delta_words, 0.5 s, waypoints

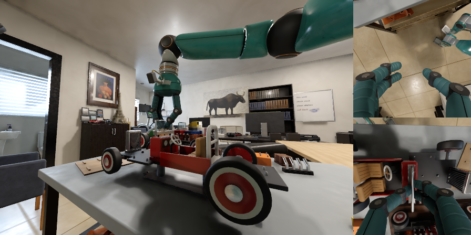R -35 -5 356, -6 100 2, -89 -7 45, 0, tips 0 -7 145, 12 7 146, -12 6 146. L -386 -62 155, 0 100 0, 63 0 -78, 39, tips 0 29 145, 12 -28 147, -12 -28 146. Base. Camera 154, 0 -7 100, 100 0 0

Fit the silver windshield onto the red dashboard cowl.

R down 8 tipaway 0 open 1t500498500i500502500m500502500 L right 0 tipaway 0 open 1t500500500i500500500m500500500
